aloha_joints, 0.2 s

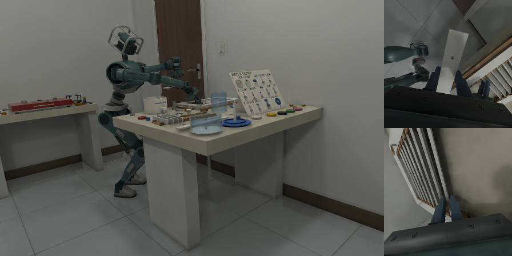R joints 82 13 -101 74 -110 33 -68, 603 79 769, 46 54 -71, -46 -54 -71, 13. L joints 102 52 -88 115 102 -97 -34, 400 201 912, 0 0 -100, 99 -14 0, 35. Torso joints 259. Base. Camera 944 -2128 1055, -18 96 -22, 98 17 -6
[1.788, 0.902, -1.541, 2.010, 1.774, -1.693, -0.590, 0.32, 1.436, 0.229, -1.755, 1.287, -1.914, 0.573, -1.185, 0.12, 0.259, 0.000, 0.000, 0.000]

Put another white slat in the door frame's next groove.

[1.788, 0.903, -1.540, 2.010, 1.775, -1.692, -0.590, 0.00, 1.441, 0.239, -1.754, 1.304, -1.921, 0.577, -1.173, 0.18, 0.259, 0.000, 0.000, 0.000]
